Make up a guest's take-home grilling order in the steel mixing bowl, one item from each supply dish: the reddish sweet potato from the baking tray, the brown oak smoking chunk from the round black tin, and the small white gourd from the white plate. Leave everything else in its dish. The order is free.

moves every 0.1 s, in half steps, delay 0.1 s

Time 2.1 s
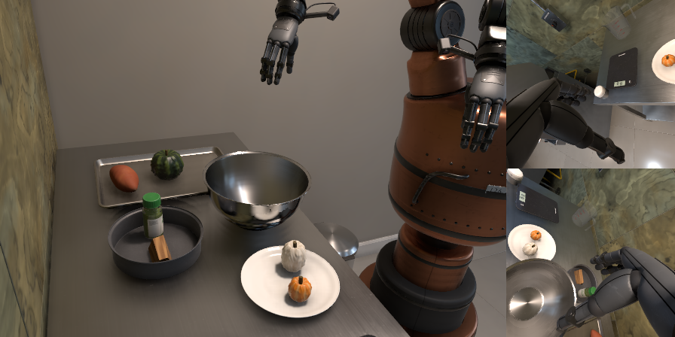C529 R515559462500600500460500408081t513490603i518589604m503590605r489590602e574463515 L591565409500600500541500591080t513510603i518411604m503411605r489410602e636476486

hold
R500502500 L500502500
R500510500e500512500 L500510500e500512500
R500522500e502524501 L500522500e500524500
R502532501e502534501 L500532500e502534501
R502540501e500540500 L500540500e500540500
R500550500e495544497 L502550501e498544496
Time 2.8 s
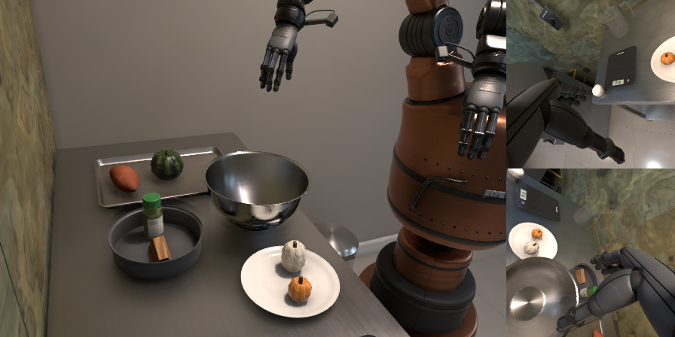C529 R515564462500600500460500408081t513490603i518589604m503590605r489590602e573470514 L591571409500600500540500591080t513510603i518411604m503411605r489410602e635483485

R500552500e493546496 L502552501e497542493
R500546500e497542498 L500546500e499542497
R500540500e500542500 L500540500e500542500
R502540501e500542500 L502540501e500542500
R502538501e502540501 L502538501e502540501
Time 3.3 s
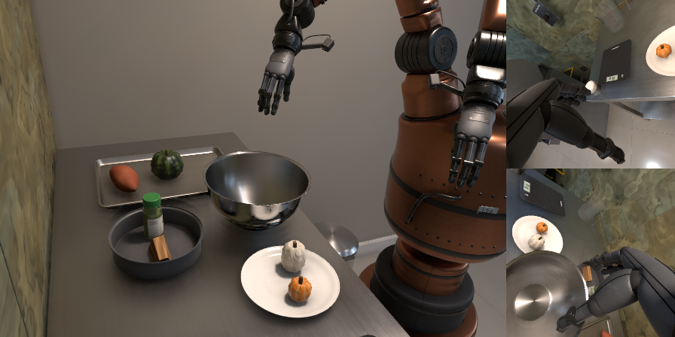C529 R515577462500600500460500408081t513490603i518589604m503590605r489590602e573482514 L591584409500600500541500591080t513510603i518411604m503411605r489410602e635494485

R501540498e500540500 L500540500e500540500
R500538500e500540500 L500538500e500540500
R500540500e500540500 L500540500e500540500
R500540500e500542500 L500540500e500540500
R500542500e500542500 L501542498e500542500
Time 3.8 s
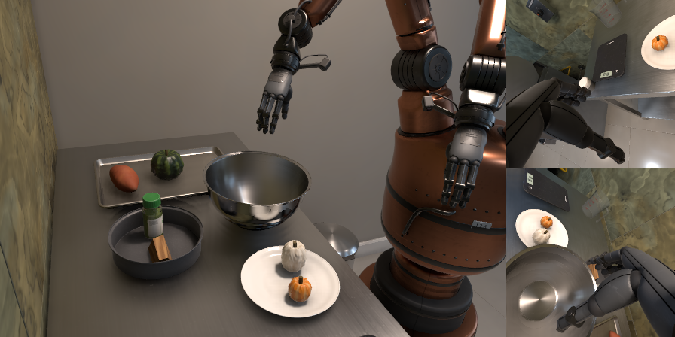C529 R515588462500600500460500408081t513490603i518589604m503590605r489590602e573493514 L591595409500600500541500591080t513510603i518411604m503411605r489410602e635505485

R500540500e502542501 L501540498e500542500
R500538500e502542501 L500538500e501542503
R502538501e502542501 L500538500e501542503
R502542501e500542500 L502542501e500542500
R500544500e498542499 L502544501e500542500
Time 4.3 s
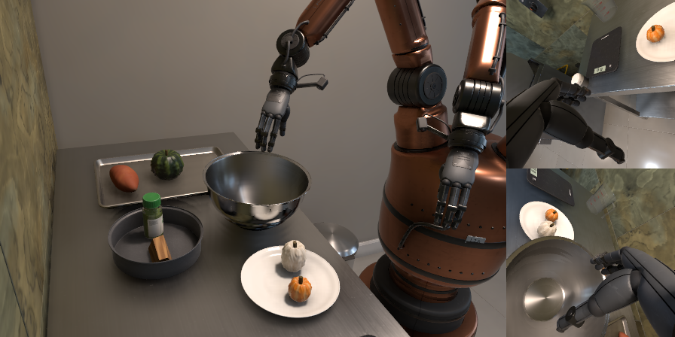C529 R515599462500600500460500408081t513490603i518589604m503590605r489590602e573504514 L591606409500600500541500591080t513510603i518411604m503411605r489410602e635517485

R500542500e500542500 L500540500e500542500
R500534500e505540503 L500534500e502542504
R502522501e509534505 L500524500e503536507
R502512501e505520503 L502512501e501520505
hold
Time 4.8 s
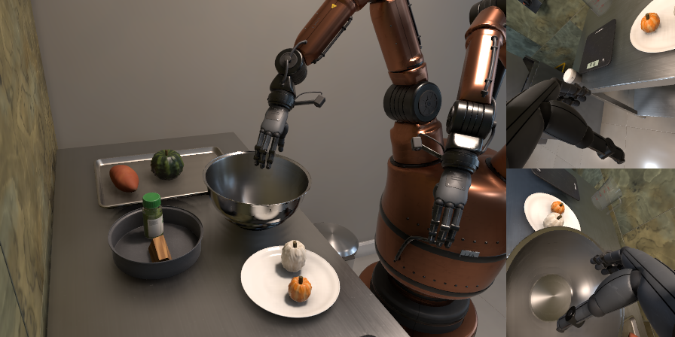C529 R515608462500600500460500408081t513490603i518589604m503590605r489590602e574514515 L591615409500600500541500591080t513510603i518411604m503411605r489410602e636526486

hold
hold
R500500500
hold
R492498502 L500500500
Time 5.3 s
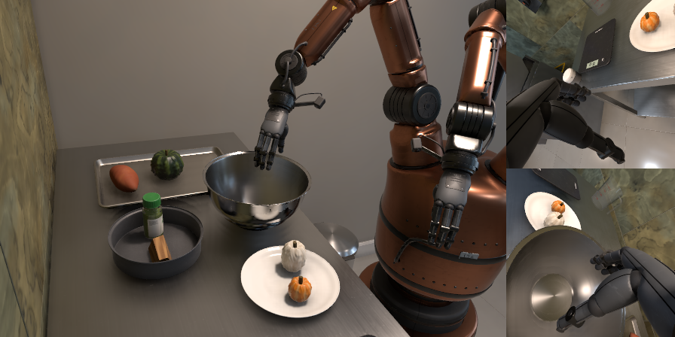C529 R515608462500600500460500408081t513490603i518589604m503590605r489590602e574513515 L592615409500600500541500591080t513510603i518411604m503411605r489410602e636526486

R477496507501502503500
R456496511501506505500
R437494516504510509500
R421494516505512510500
R409492516506514513500
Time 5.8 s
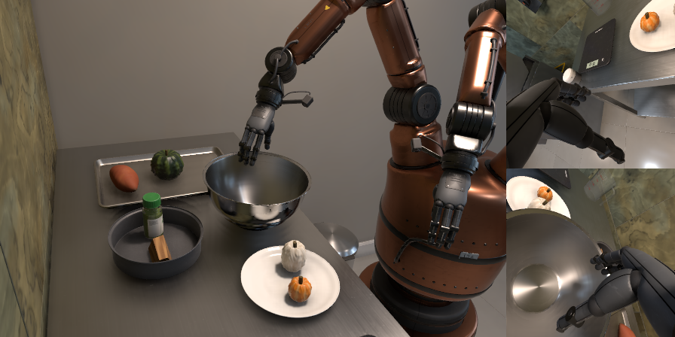C529 R502607465494600502455499411081t513490603i518589604m503590605r489590602e569516513 L592615409500600500541500591080t513510603i518411604m503411605r489410602e635526486

R403494514507516516500
R401498513508518519500
R403500510507520520500
R403502510507520520500
R404506512508520519500
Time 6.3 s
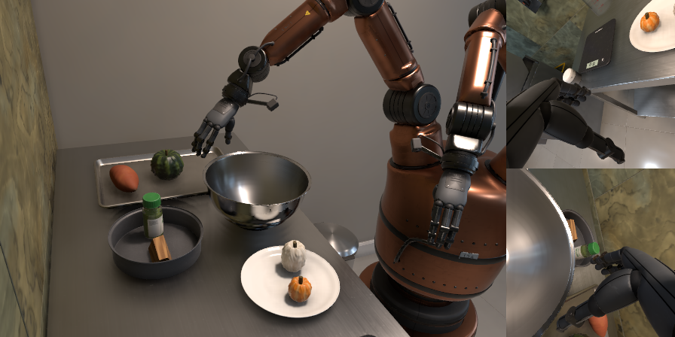C529 R475607469479597511440496420081t513490603i518589604m503590605r489590602e559522506 L592615409500600500541500591080t513510603i518411604m503411605r489410602e635526486

R402512511508520519500e460538450
R402516511508520521500e459546448
R405520511508520521500e458554454
R407528515508520519500e454562461
R408534517508518519500
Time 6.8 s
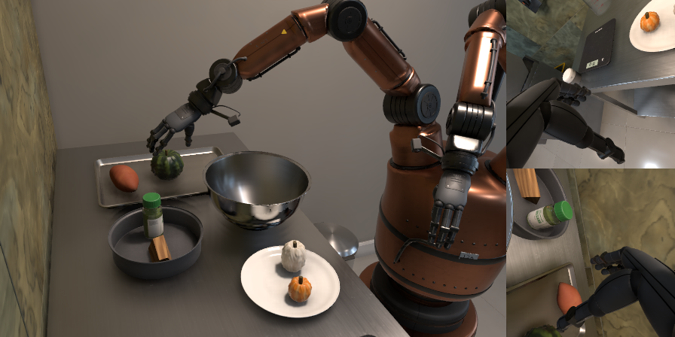C529 R448612472466591523428491432081t513490603i518589604m503590605r489590602e547536493 L592615409500600500541500591080t513510603i518411604m503411605r489410602e636526486

R413542520506516517500
R420550520505514515500
R433552523504514512500
R451552520504510509500
R466544517
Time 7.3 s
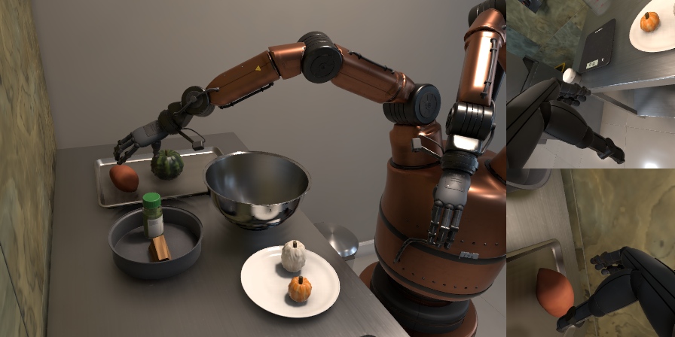C529 R429624478459586532421485441081t513490603i518589604m503590605r489590602e536558486 L591615409500600500541500591080t513510603i518411604m503411605r489410602e635526486

R477534514501502503500
R487522511
hold
hold
R501498498
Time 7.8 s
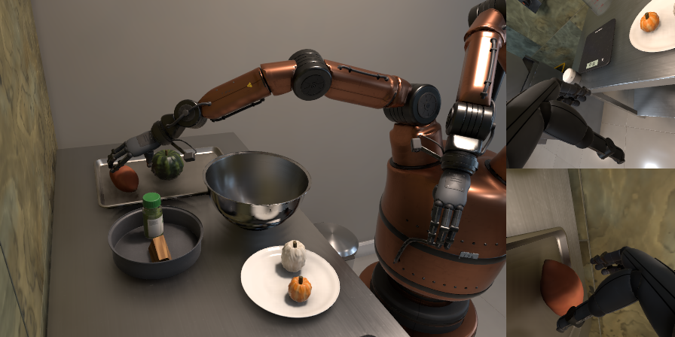C529 R425630480459585533421484441081t513490603i518589604m503590605r489590602e534565487 L592615409500600500541500591080t513510603i518411604m503411605r489410602e635526486

hold
R496510502502498501500
R490526508504498500500
R485540514504500500500t500503501i500498501m500499500r500497500
R480544518503500502500t500512503i500494502m500496501
R481540516t500505501i500495501m500495500r500495500
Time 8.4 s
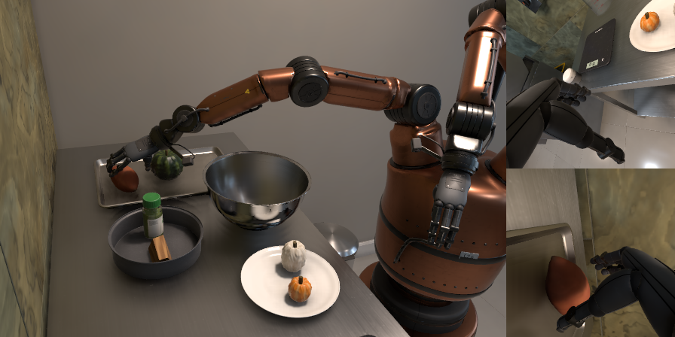C529 R423636482458584535421485440081t513491604i518588605m503589605r490588602e531574488 L591615409500600500541500591080t513510603i518411604m503411605r489410602e635526486

R485530514i500497500
R491518507t500501500m500501500
R498508503t500512502i500497501m500499501r500497500
Rt501521501i500492501m500496500
Rt501520501i500492501m500494500
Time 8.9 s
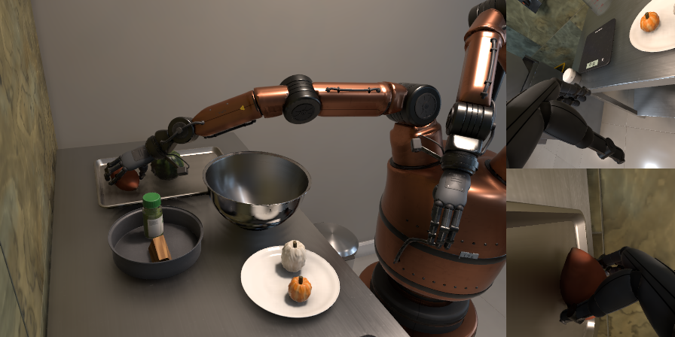C529 R420642484458584535421485440067t513503606i518580607m503585606r490583602e530581490 L591615409500600500541500591080t513510603i518411604m503411605r489410602e635526486

Rt500513500
Rt500515499i499489501m500497500
R500498500
Rt501517498i499486501m500495500r500497500
Ri499486500
Rt501518498r500497500
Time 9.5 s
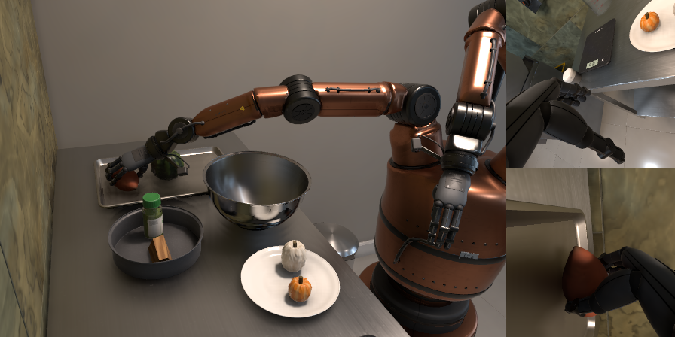C529 R420642484457584535421485440057t513508606i518578607m503579606r490579602e530582490 L591615409500600500540500591080t513510603i518411604m503411605r489410602e635526486

Rt501519497i499486500m500496500r500497500
hold
hold
R502496501t501520497i500485500m500494500r500498500
hold
hold
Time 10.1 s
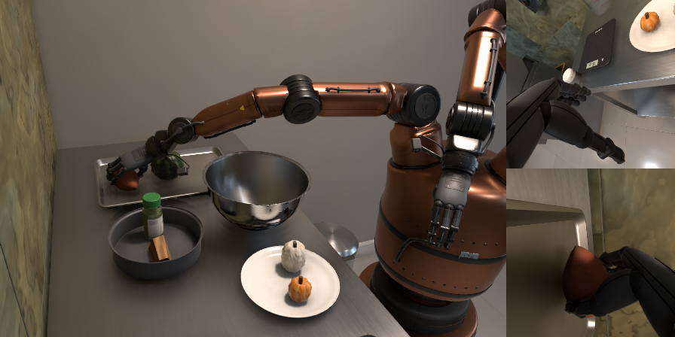C529 R420642484457584535421485440057t513508605i517577606m504578606r490576602e530581490 L591615409500600500541500591080t513510603i518411604m503411605r489410602e635526486

Rt501522496i500485499m500494499r500498500
hold
R501494498
R505478496t501522497r500496500
R511460493
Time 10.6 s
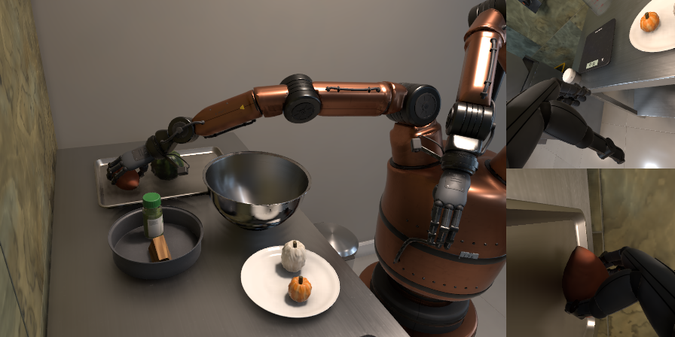C529 R420641484458584535421485440056t513508605i518576606m504578605r490575602e531579490 L591615409500600500541500591080t513510603i518411604m503411605r489410602e635526486

R526438488501500498500
R541426482500502496500
R558420474501504491500e538394471
R571422470500504488500e550396463
R581426469499506486500e561406453
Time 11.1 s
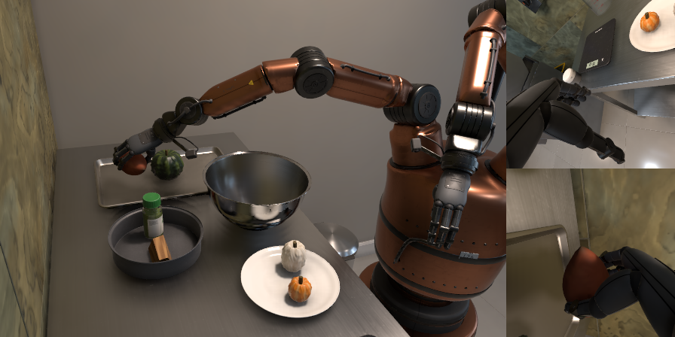C529 R430624479462585536420489441056t513508605i518576606m504577605r489574602e539554483 L591615409500600500540500591080t513510603i518411604m503411605r489410602e635526486

R587430468499508483500e566418448
R589438467500508481500
R592442467500508481500
R595450466501510479500
R596454464501510479500e577468441
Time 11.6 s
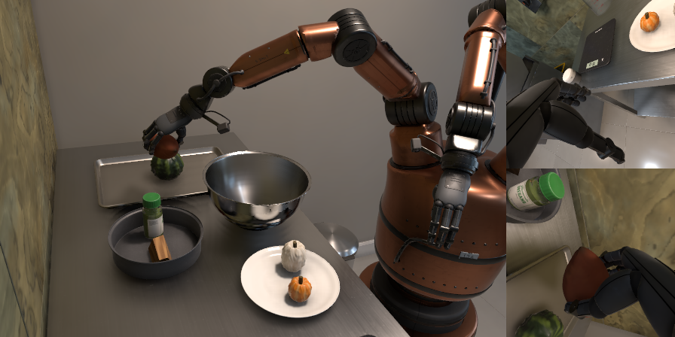C529 R454608471478591536416501446056t513508605i518576606m504577605r489574602e557536470 L591615409500600500541500591080t513510603i518411604m503411605r489410602e635526486

R598460461501510479500e577476441
R599466459501508479500e576478450
R601474460500508481500t499523497e578486451
R603482461500508481500e578490456
R602490458501508482500
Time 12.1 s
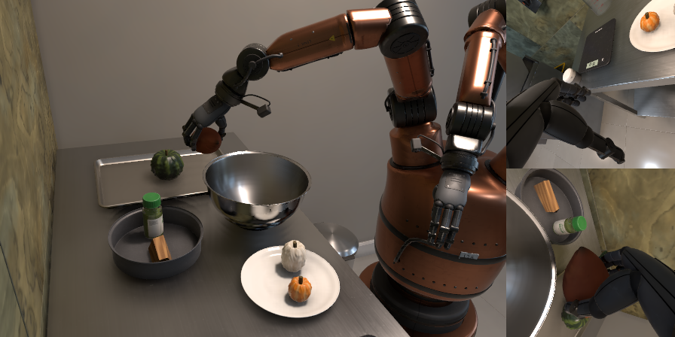C529 R481600461498593537413516453056t513508605i518576606m504577605r489574602e578530458 L591615409500600500541500591080t513510603i518411604m503411605r489410602e635526486

R598498461502508485500
R585508467500506488500
R569512474499504490500e547494488
R548516482500502493500e527490502
R531518488500502496500e514488508
